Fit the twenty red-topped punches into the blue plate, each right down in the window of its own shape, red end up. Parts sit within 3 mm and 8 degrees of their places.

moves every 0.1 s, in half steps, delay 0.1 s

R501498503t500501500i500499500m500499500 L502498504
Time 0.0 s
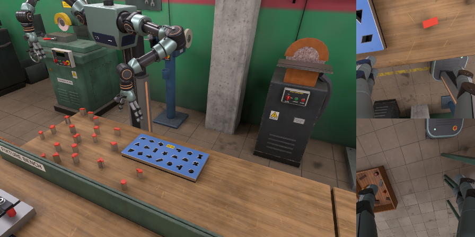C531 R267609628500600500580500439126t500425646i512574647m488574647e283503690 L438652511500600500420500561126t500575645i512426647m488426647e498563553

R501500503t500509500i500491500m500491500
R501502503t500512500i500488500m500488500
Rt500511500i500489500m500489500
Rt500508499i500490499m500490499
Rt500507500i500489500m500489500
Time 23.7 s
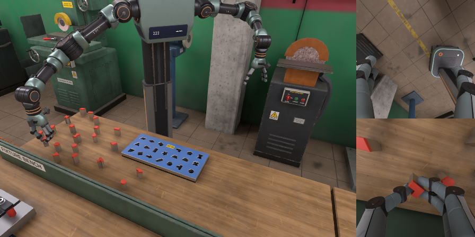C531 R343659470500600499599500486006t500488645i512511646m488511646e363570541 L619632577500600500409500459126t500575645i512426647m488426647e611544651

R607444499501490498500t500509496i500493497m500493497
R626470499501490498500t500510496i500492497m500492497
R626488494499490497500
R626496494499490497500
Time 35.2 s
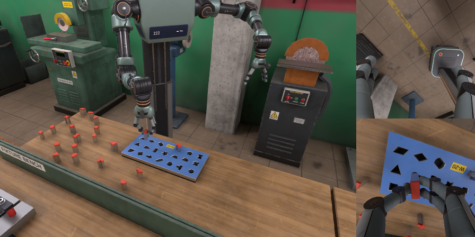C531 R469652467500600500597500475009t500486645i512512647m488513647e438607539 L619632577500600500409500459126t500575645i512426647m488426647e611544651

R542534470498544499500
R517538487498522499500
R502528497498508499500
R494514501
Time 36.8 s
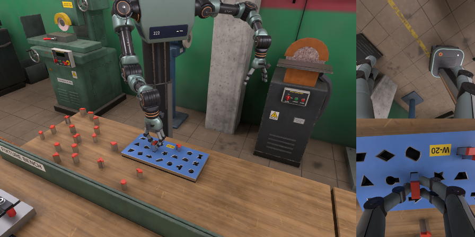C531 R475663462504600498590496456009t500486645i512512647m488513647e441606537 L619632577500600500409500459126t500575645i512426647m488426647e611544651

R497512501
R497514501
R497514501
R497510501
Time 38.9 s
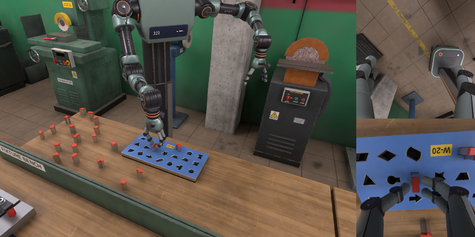C531 R475660462500600500590500456018t500482645i512517647m488517647e442605535 L619632577500600500409500459126t500575645i512426647m488426647e611544651

hold
hold
hold
hold
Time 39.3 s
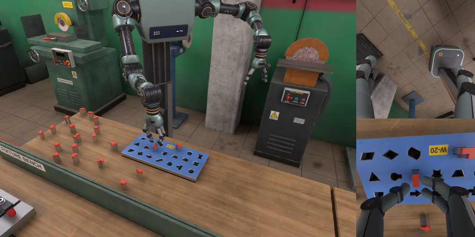C531 R475658462500600500590500456018t500482645i512517647m488517647e442604535 L619632577500600500409500459126t500575645i512426647m488426647e611544651

hold
R499498502
R500498500
hold
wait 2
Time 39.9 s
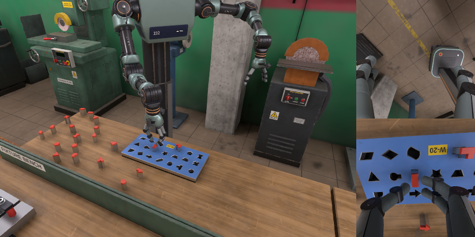C531 R475658462500600500590500456018t500482645i512517647m488517647e443604535 L619632577500600500409500459126t500575645i512426647m488426647e611544651

B497503497
B488512489
B477524480
B469532473
B469533472
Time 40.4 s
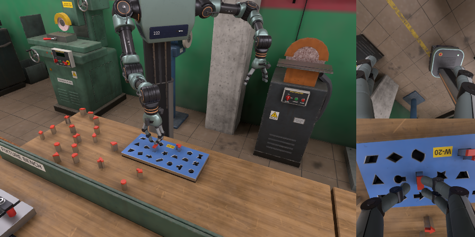C531 R472659469501600501588500453018t500482645i512517647m488517647e443605547 L620632577500600501407500462126t500575645i512426647m488426647e617543654

R504492512 B476525478
B488513489
hold
hold
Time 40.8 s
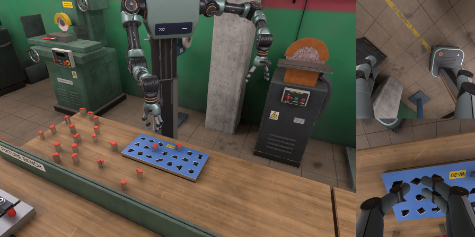C531 R471656484500600499586499449018t500482645i512517647m488517647e444604557 L625632587499600499406499467126t500575645i512426647m488426647e622544658

hold
hold
hold
hold
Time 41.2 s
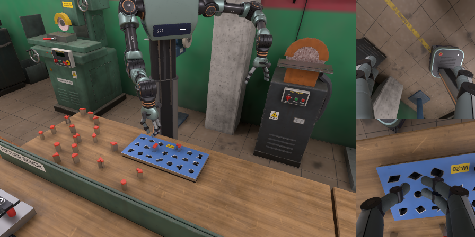C531 R469658480501600501586500449018t500482645i512517647m488517647e444604556 L622632581500600501406500467126t500575645i512426647m488426647e622544657

hold
hold
hold
hold
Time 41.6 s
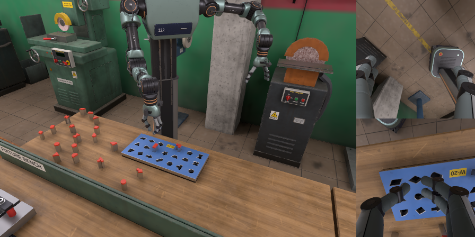C531 R470658482500600500586500449018t500482645i512517647m488517647e444604556 L624632583500600500406500467126t500575645i512426647m488426647e622544657

R488498504500502500500t500493500i500507500m500507500
R478496510500504500500
R444496514500510500500
R409498516500516500500
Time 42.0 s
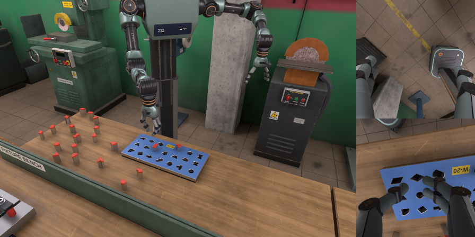C531 R468658482500600500585500447026t500478645i512521647m488521647e442605557 L623632583500600500406500467126t500575645i512426647m488426647e622544657

R381502520500520500500
R367500520500522500500
R360500523500524500500
R365498524500524500500
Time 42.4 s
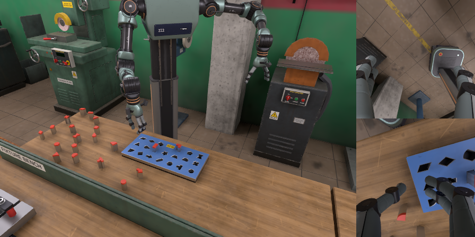C531 R446658485500600500577500437032t500475645i512524647m488524647e423607561 L623632583500600500406500467126t500575645i512426647m488426647e622544657

R362498524500524500500
R365498524500524500500 L500498504
R365500524500524500500
R365500524500524500500
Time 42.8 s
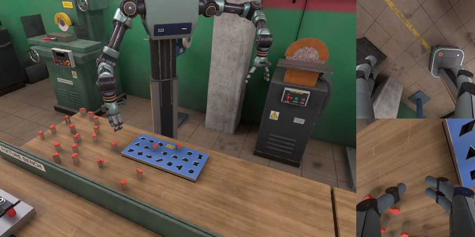C531 R415658490500600500564500423032t500475645i512524647m488524647e391598568 L623632583500600500406500467126t500575645i512426647m488426647e622544657

R363498523500524500500
R365498524501524498500
R365498524500524500500
R366498525500524500500
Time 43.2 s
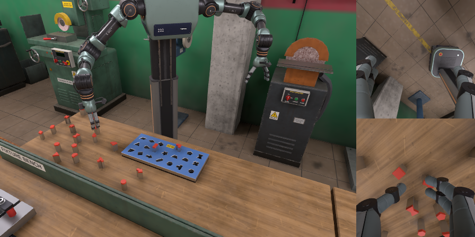C531 R391658494500600500551500414032t500475645i512524647m488524647e375585571 L623632583500600500406500467126t500575645i512426647m488426647e622544657

R365498524500524500500
R367498523500522500500
R365498524500524500500
R366498525500524500500
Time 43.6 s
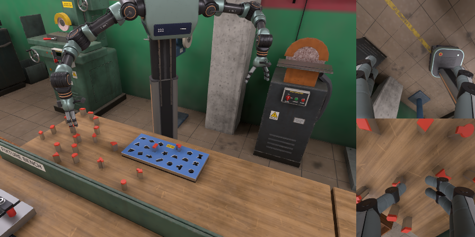C531 R360658499501600500534500406032t500475645i512524647m488524647e363568572 L623632583500600500406500467126t500575645i512426647m488426647e622545657

R375500523499522502500
R394500519499518502500
R430508513500512500500
R461514509500508500500
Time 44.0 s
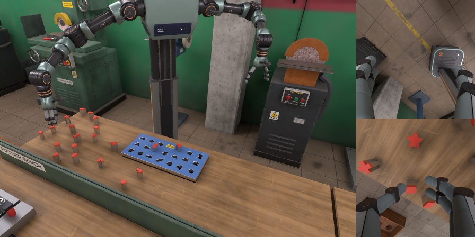C531 R338658503501600500521500402032t500475645i512524647m488524647e363567571 L623632583500600500406500467126t500575645i512426647m488426647e622545657

R488512504
R496504502501500503500
hold
R502498504
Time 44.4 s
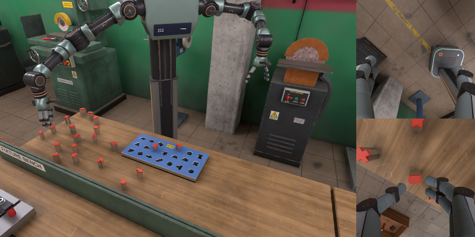C531 R332660503501600500518500402032t500475645i512524647m488524647e366570569 L623632583500600500406500467126t500575645i512426647m488426647e622545657

hold
hold
hold
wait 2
R502498504
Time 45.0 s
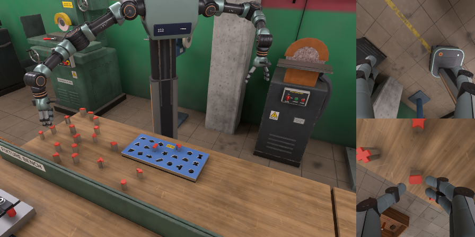C531 R333660504500600500518500402032t500475645i512524647m488524647e365570569 L623632583500600500406500467126t500575645i512426647m488426647e622545657

hold
hold
hold
R501504503
R502514504
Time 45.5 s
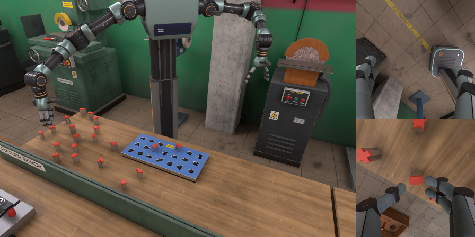C531 R333660504500600500518500402032t500475645i512524647m488524647e365570569 L623632583500600500406500467126t500575645i512426647m488426647e622545657

R500530504
R500542504t500503500i500495500m500495500
R501538503t500504500
R501524503t500504500i500495500m500495500
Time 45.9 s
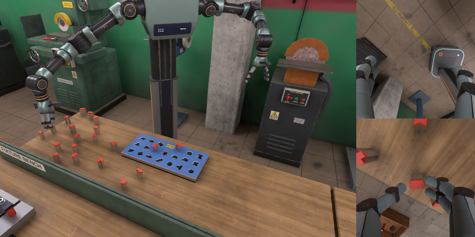C531 R333666504500600500518500402031t500475645i512523647m488523647e369574567 L623632583500600500406500467126t500575645i512426647m488426647e622545657

R499510502t500504501i500494500m500495500
Rt500504501i500494500m500495500
Rt500499500i500499500m500494500
R501498503500498500500t500503499i500497499m500498499
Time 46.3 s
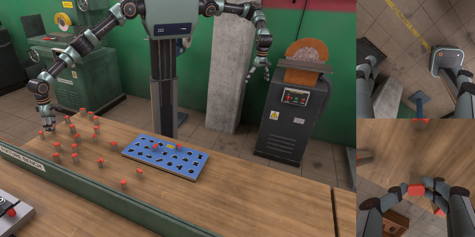C531 R333669504500600500518500402021t500479646i512518647m488518647e371577565 L623632583500600500406500467126t500575645i512426647m488426647e622544657

Rt500507497i500494498m500495498
R499500502t500512496i500493497m500494497
Rt500509497i500494498m500495498
Rt500509497m500495498
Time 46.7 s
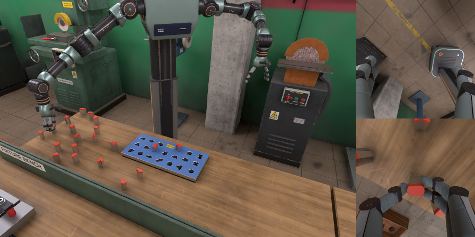C531 R333670504500600500519500402020t500480645i512517647m488517647e371577565 L623632583500600500406500467126t500575645i512426647m488426647e622545657

Ri500494498
hold
R502494501
R504482500
R512466500
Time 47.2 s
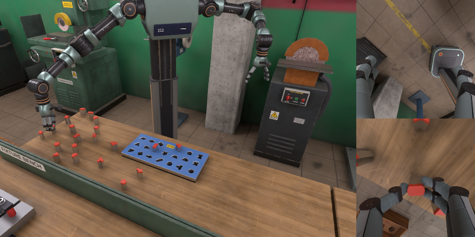C531 R333669504500600500519500402020t500480645i512517647m488517646e371577565 L623632583500600500406500467126t500575645i512426647m488426647e622545657

R535444493499498502500
R560430491500496500500t500510497i500493498m500493498
R584430487498494499500t500511496i500492497
R609442481499492497500t500512496i500491497m500492497
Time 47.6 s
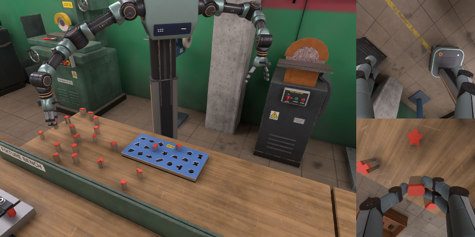C531 R342658502499600500521500402020t500480645i512517647m488517647e364568571 L623632583500600500406500467126t500575645i512426647m488426647e622544657

R624462479501490498500
R632480474501490498500
R629492475501490498500
R626498475498490499500
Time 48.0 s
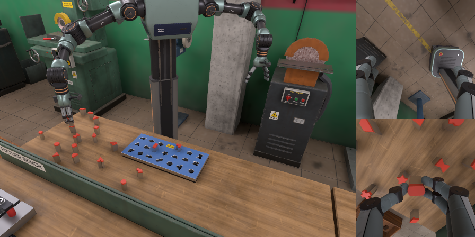C531 R367652498500600500527500404019t500481645i512517647m488517646e361563572 L623632583500600500406500467126t500575645i512426647m488426647e622545657

R626496475498490499500
R629498475498490499500
R631496476500490500500
R628498476500490500500
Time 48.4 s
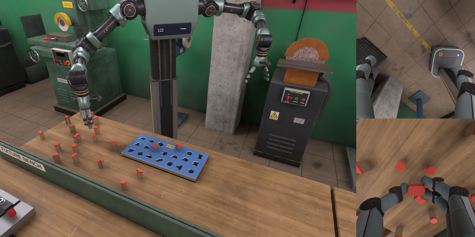C531 R396652491500600500535500406019t500481645i512517647m488517646e377586569 L623632583500600500406500467126t500575645i512426647m488426647e622544657

R631498476501490498500
R629498475500490500500
R626496475500490500500
R628498476498490499500
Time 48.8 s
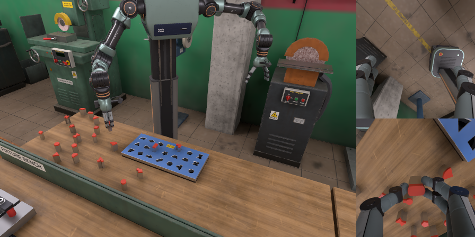C531 R423652486500600500542500409019t500481645i512517647m488517646e401601562 L623632583500600500406500467126t500575645i512426647m488426647e622544657

R625498477500490500500
R625498477500490500500
R626496475498490499500
R626498475498490499500
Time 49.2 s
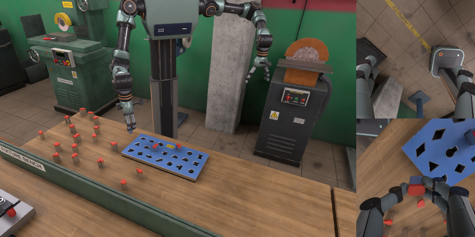C531 R449652481500600500548500412019t500481645i512517647m488517646e427605556 L623632583500600500406500467126t500575645i512426647m488426647e622544657

R625498474500490500500
R621498477500490500500
R607506480498492499500
R580526486498494499500
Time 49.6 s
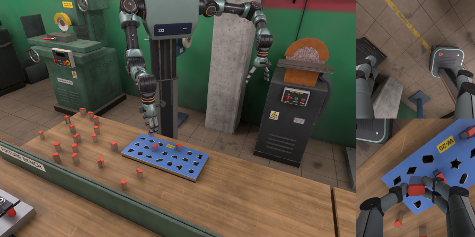C531 R472652476500600501553500415019t500481645i512517647m488517646e444601552 L623632583500600500406500467126t500575645i512426647m488426647e622544657

R545536493498496499500
R518534497
R502522501
hold
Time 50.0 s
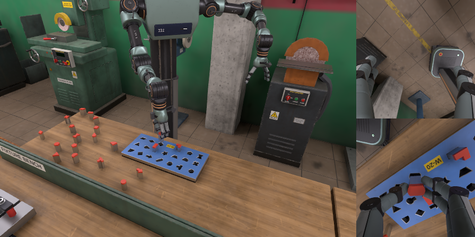C531 R481659474500600500555500417019t500481645i512517647m488517646e452597549 L623632583500600500406500467126t500575645i512426647m488426647e622544657

R496500502500500500500
hold
hold
R497500501
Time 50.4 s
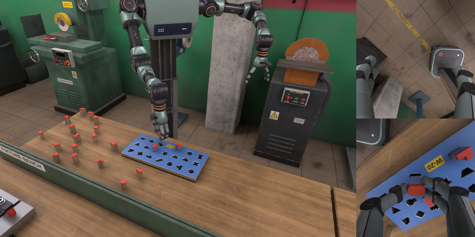C531 R481660474500600500555500417019t500481645i512517647m488517646e452597549 L623632583500600500406500467126t500575645i512426647m488426647e622544657

R494506501501500498500
R494508501
R494508501
R497508501
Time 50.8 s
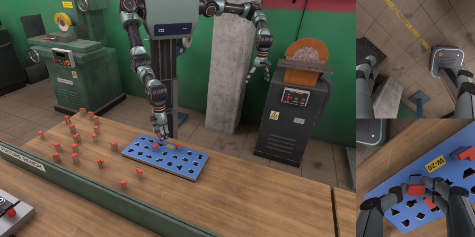C531 R481662474501600501555500417019t500481645i512517647m488517646e452597548 L623632583500600500406500467126t500575645i512426647m488426647e622544657

R496510502
R496510502
R496512502
R497512501
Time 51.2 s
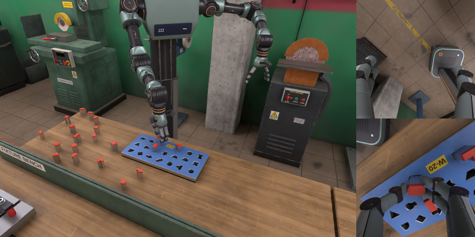C531 R480665474501600501555500417019t500481645i512517647m488517646e452597548 L623632583500600500406500467126t500575645i512426647m488426647e622544657

R499512502
R499510502
R498508503
R497502501
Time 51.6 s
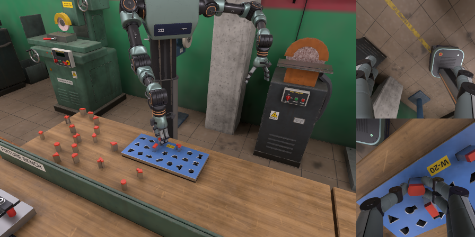C531 R480667474501600501555500417019t500481645i512517647m488517646e452597548 L623632583500600500406500467126t500575645i512426647m488426647e622544657

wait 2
Rt500509497i500493498m500494498
Rt500503499i500498499m500498499
Rt500499500i500501500m500501500
Rt500498500i500502500m500502500
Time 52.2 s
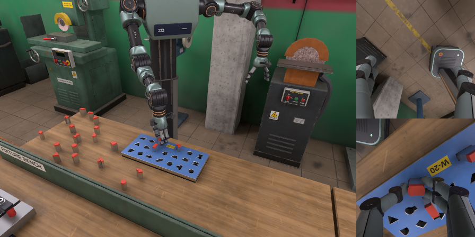C531 R480667474501600501555500417022t500479646i512518647m488518647e452597548 L623632583500600500406500467126t500575645i512426647m488426647e622544657

Rt500497500i500503500m500503500
Ri500503500m500503500
Rt500498500
Rt500499500i500503500m500502500
R498496503i500502500
R498482503m500501500
R496466502501498498500t500501500i500499500
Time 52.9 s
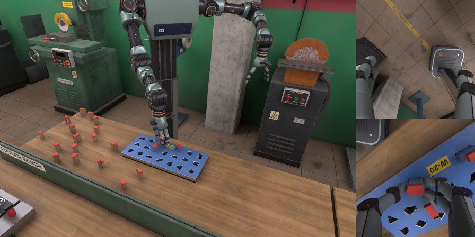C531 R480667474501600501555500417028t500476646i512522647m488521647e452597548 L623632583500600500406500467126t500575645i512426647m488426647e622544657

R486452503501496498500t500504499i500496499m500497499
R471450505500492500500t500503500i500497500m500498500
R438466508500484500500t500504499i500497499m500497499
R404486513500474500500t500501500i500499500m500499500
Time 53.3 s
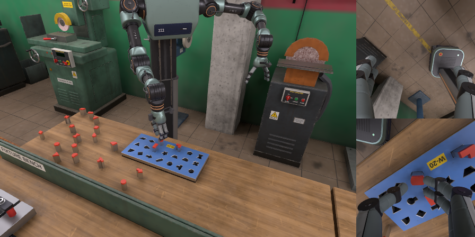C531 R478659474501600501558500418024t500479645i512520646m488520646e450598549 L623632583500600500406500467126t500575645i512426647m488426647e622544657

R374498516500466500500
R359500518500462500500
R355498517500460500500
R359498518500460500500
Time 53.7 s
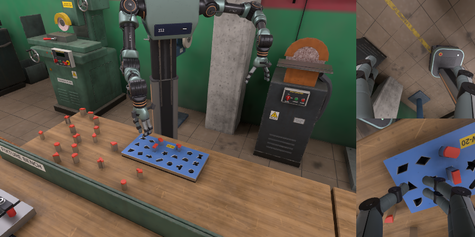C531 R451657478501600501577500436022t500480645i512519646m488519646e427604555 L623632583500600500406500467126t500575645i512426647m488426647e622544657

R361498519499460502500
R361500519499460502500
R361500519502460501500
R359500518502460501500
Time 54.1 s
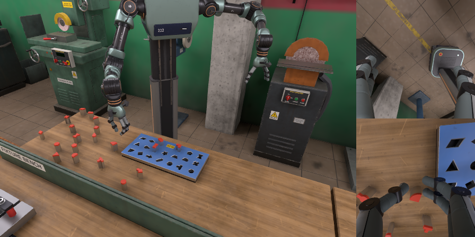C531 R423657481500600500592500461022t500480645i512519646m488519646e403600559 L623632583500600500406500467126t500575645i512426647m488426647e622544657

R372498516500464500500
R386500516500468500500
R422506512500478500500
R460512508500490500500
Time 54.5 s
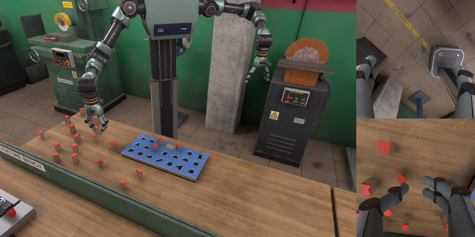C531 R398658484500600501599500484022t500480645i512519646m488519646e387592563 L623632583500600500406500467126t500575645i512426647m488426647e622544657

R486508503499496502500
R497502501
hold
hold
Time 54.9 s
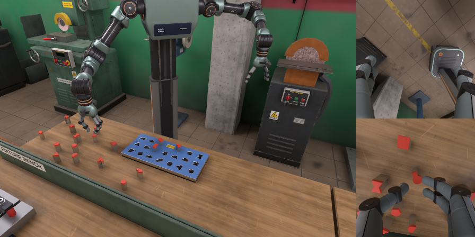C531 R395659484499600500599501487022t500480645i512519646m488519646e386592563 L623632583500600500406500467126t500575645i512426647m488426647e622544657

R498506503
R498518503499498497500
R501536503
R501544503t500504500i500496500m500497500
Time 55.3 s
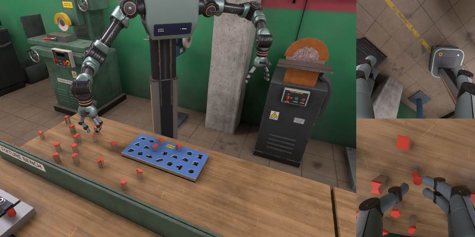C531 R395662485500600500599500488022t500480645i512519646m488519646e388593563 L623632583500600500406500467126t500575645i512426647m488426647e622544657

R502540501m500496500
R500526500t500504500i500495500
R499512502t500504500i500495500m500496500
Rt500504500i500495500m500496500
